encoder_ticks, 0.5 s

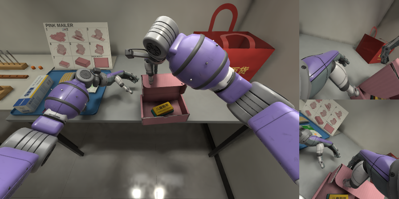R joints 95 18 -58 98 37 -96 54, 576 -2 952, -2 0 -100, 99 10 -2, 35, tips 15 22 124, 21 72 125, 4 72 125, -13 72 122. L joints 70 26 -27 66 91 -57 6, 631 82 864, -19 -83 -53, -98 22 0, 85, tips 15 3 124, 21 -97 126, 4 -97 125, -13 -97 122. Torso joints 387. Base. Head 0 49. Camera 178 0 1264, 66 0 -75, 0 -100 0
3128,2251,1389,3167,2464,953,2666,35,15,22,124,21,72,125,4,72,125,-13,72,122,2847,2338,1735,2794,3088,1398,2111,85,15,3,124,21,-97,126,4,-97,125,-13,-97,122,387,0,0,2048,2047,2602

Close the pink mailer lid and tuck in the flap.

3128,2251,1388,3166,2462,955,2666,34,15,23,125,21,72,125,4,72,125,-13,72,122,2925,2199,1707,2573,3037,1468,2019,85,15,3,124,21,-97,126,4,-97,125,-13,-97,122,387,0,0,2048,2047,2602
